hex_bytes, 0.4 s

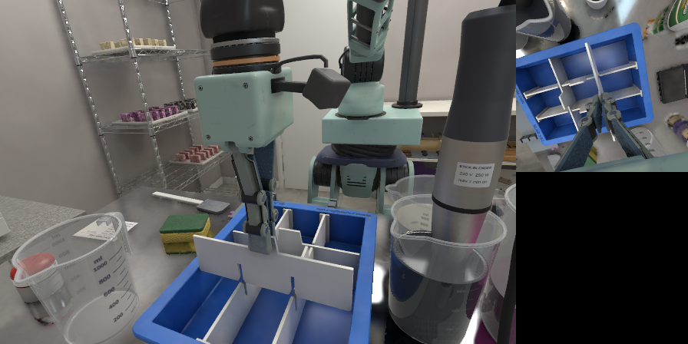R -12 187 269, -1 100 0, -41 0 -91, 3. Base. Camera 334, -3 37 93, 100 9 0

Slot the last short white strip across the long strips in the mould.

810800974800800800FFF800800800
